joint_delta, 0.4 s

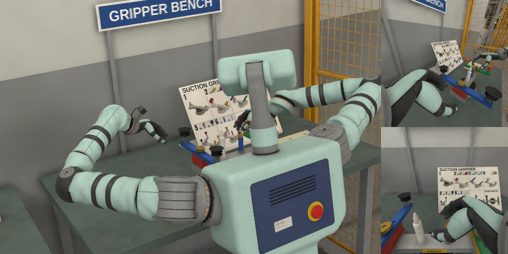R joints 97 97 -90 119 -122 30 -86, 554 -258 188, 26 66 -70, 94 -34 2, 36, tips 13 15 104, 18 64 106, 3 63 106. L joints 81 56 -48 92 127 -65 53, 545 41 233, -37 -63 -68, -87 49 2, 42, tips 13 -12 104, 18 -66 105, 4 -67 105. Torso joints 205. Base. Camera -849 682 845, 83 -44 -36, -49 -87 -7

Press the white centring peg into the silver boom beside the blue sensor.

R496609528516486532567501t500500500i500500500m500500500 L500499500499500500500499t500500500m500500500
